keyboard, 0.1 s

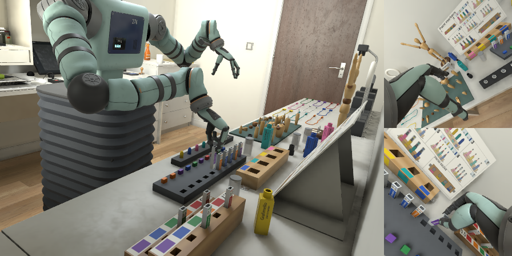R 95 289 771, 0 100 0, 83 0 -56, 0, tips 13 29 104, 15 47 105, 6 37 54. L 152 130 1240, 0 100 0, -91 0 40, 81, tips 13 10 103, 18 -89 104, 3 -90 105. Base. Camera 396, 3 29 96, 100 -10 0

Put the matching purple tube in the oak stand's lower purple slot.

R> a8 r2 s21
